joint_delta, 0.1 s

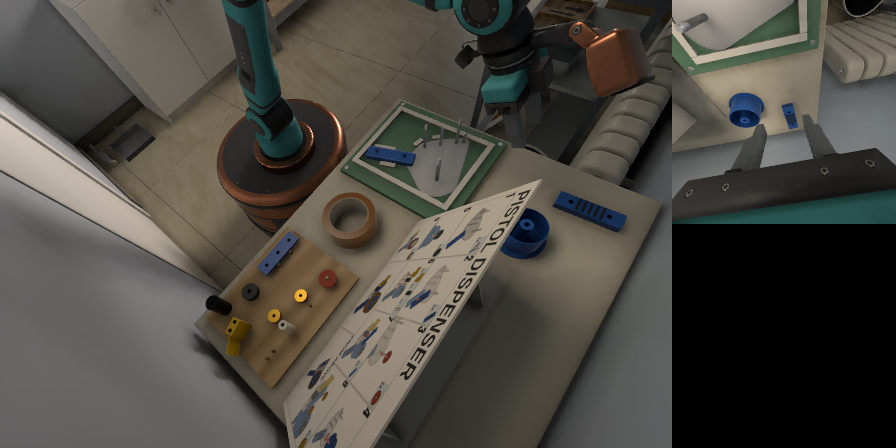R joints -1 14 81 1 58 -3, 899 13 150, 44 2 -90, -5 100 0, 50. Camera 972 -441 605, -43 25 -87, 75 63 -19

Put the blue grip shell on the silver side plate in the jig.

R498552459506432493500
